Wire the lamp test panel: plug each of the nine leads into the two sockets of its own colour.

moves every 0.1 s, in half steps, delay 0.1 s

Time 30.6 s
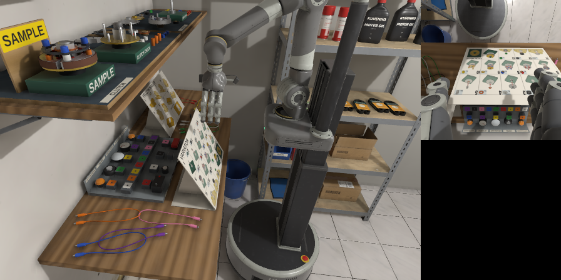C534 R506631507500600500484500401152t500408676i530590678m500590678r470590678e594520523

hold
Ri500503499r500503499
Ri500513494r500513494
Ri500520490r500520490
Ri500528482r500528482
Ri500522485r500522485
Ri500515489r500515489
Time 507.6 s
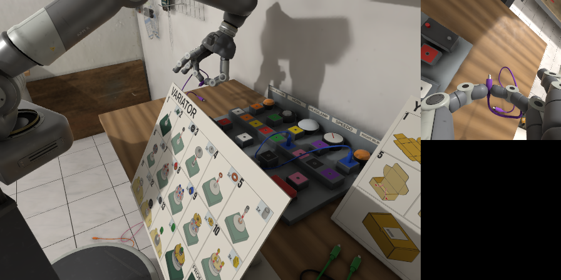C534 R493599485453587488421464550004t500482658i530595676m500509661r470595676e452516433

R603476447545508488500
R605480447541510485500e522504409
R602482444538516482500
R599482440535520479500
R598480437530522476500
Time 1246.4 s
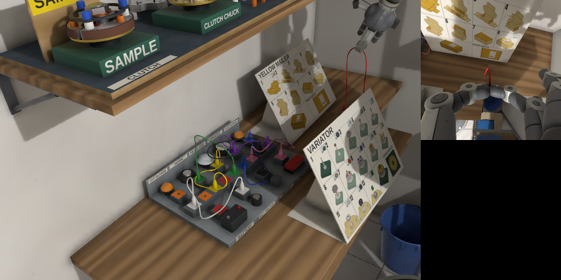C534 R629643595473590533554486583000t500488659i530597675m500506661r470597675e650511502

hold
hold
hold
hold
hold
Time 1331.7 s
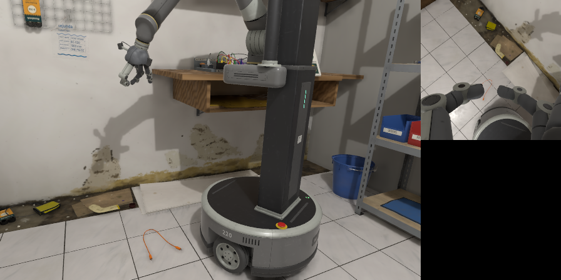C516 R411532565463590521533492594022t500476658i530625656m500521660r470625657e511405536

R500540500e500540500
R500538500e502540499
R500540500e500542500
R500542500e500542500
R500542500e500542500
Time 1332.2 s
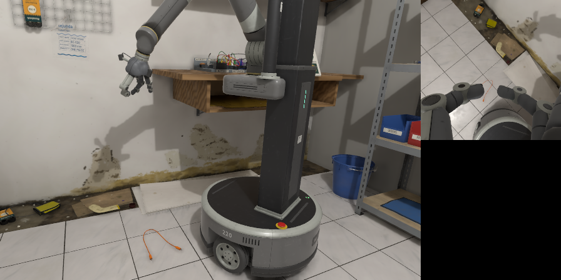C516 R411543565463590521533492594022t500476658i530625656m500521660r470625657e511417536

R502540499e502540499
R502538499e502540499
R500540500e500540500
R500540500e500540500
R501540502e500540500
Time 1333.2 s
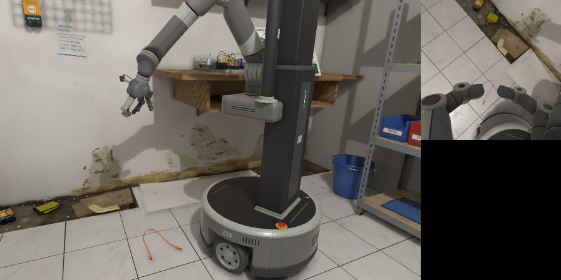C516 R411566565463590521533492594022t500476658i530625656m500521660r470625657e511439536

R500540500e500540500
R500538500e500540500
R500540500e500540500
R500540500e500540500
R501538502e500540500
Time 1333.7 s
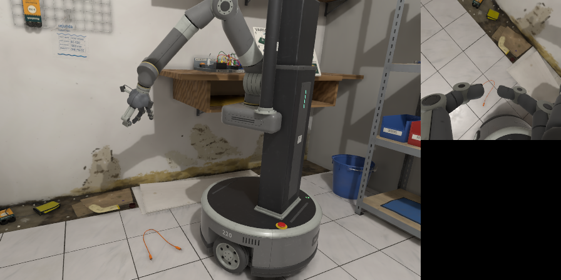C516 R411577565463590521533492594022t500476658i530625656m500521660r470625657e511450536

R500536500e503538501
R500532500e504538500
R500526500e507534501
R500520500e503524501
R500514500e500516500
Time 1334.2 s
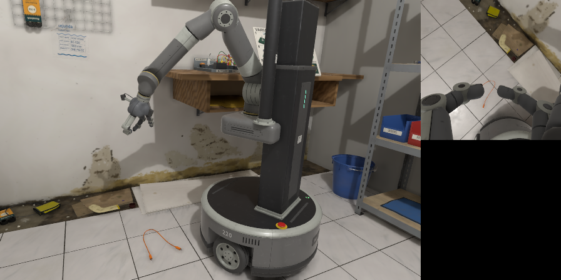C516 R411585565463590521533492594022t500476658i530625656m500521660r470625657e512459536

R500508500
hold
hold
hold
R502502499
R502506499
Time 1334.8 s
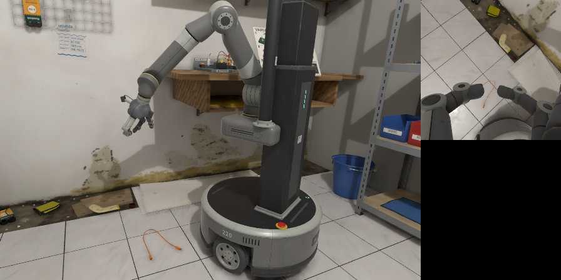C516 R411586565463590521533492594022t500476658i530625656m500521660r470625657e512461536

R500510500e500512500
R500518500e501520502
R500524500e501526502
R500530500e500530500
R500536500e500536500
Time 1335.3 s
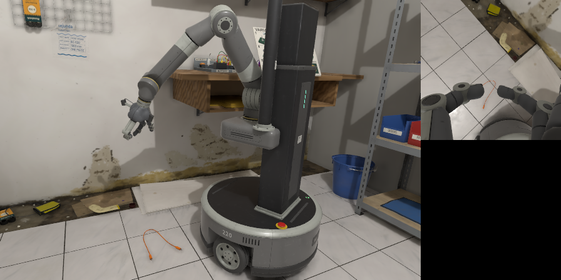C516 R411592565463590521533492594022t500476658i530625656m500521660r470625657e512466536

R500542500e497540499
R500548500e495544498
R500548500e496544500
R501544502e498542501
R501538502e500540500
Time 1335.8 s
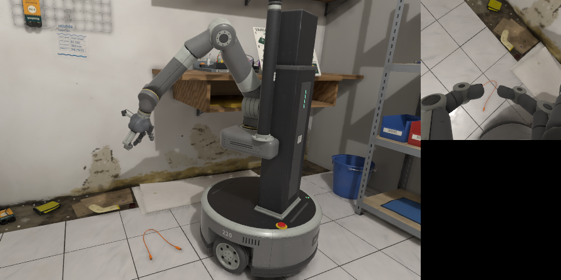C516 R411605565463590521533492594022t500476658i530625656m500521660r470625657e511478536

R500538500e500540500
R500538500e500540500
R500540500e500540500
R500542500e498540501
R500540500e500540500
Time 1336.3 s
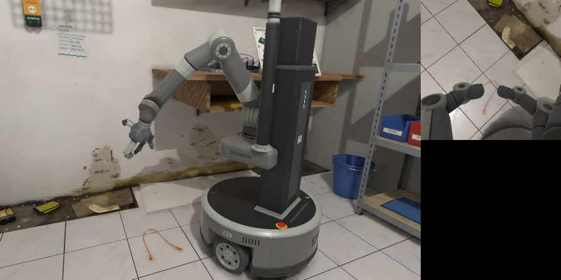C516 R411615565463590521533492594022t500476658i530625656m500521660r470625657e511487536

R500538500e500540500
R500538500e500540500
R500538500e500540500
R500540500e500540500
R500540500e500540500
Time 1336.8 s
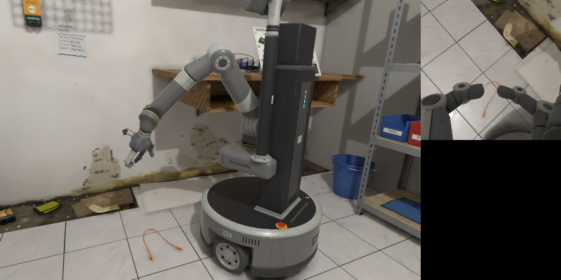C516 R411627565463590521533492594022t500476658i530625656m500521660r470625657e511500536

R501540502e500540500
R501538502e500540500
R500538500e500540500
R500540500e500540500
R500540500e500540500
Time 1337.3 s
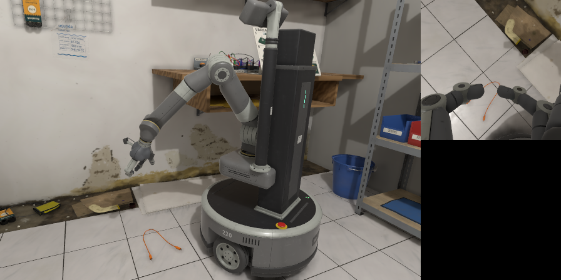C516 R411638565463590521533492594022t500476658i530625656m500521660r470625657e511512536

R500538500e500540500
R500540500e500540500
R500540500e500540500
R500540500e500540500
R500540500e500540500
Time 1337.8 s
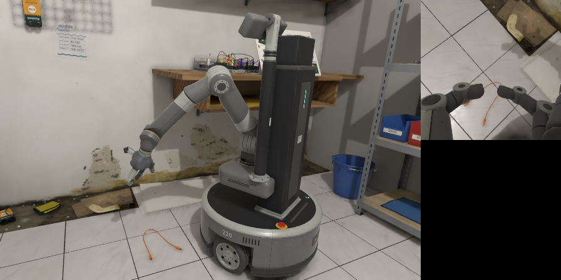C516 R411650565463590521533492594022t500476658i530625656m500521660r470625657e511523536

R500538500e500540500
R500538500e500538500
R500538500e500538500
R500538500e500538500
R500538500e500538500
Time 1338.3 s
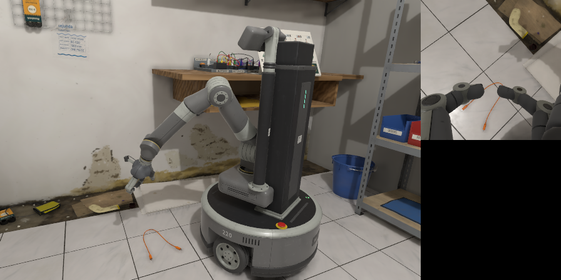C516 R411659565463590521533492594022t500476658i530625656m500521660r470625657e511532536

R500538500e500538500
R500538500e500538500
R500538500e500538500
R500536500e503538501
R501536502e503540501
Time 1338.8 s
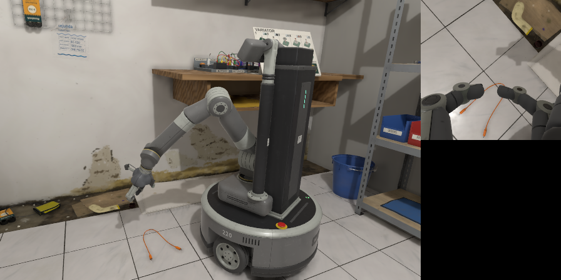C516 R411671565463590521533492594022t500476658i530625656m500521660r470625657e511544536

R500534500e504538500
R500530500e505536502
R500522500e504526500
R500514500e502516499
R499508498
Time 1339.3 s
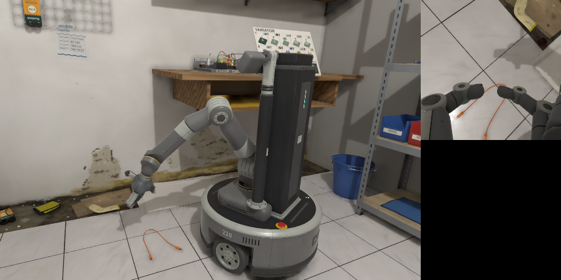C516 R411678565463590521533492594022t500476658i530625656m500521660r470625657e512553536

hold
hold
hold
R507520512500492496500
R514542525502482488500
R518558534504470479500e456512541
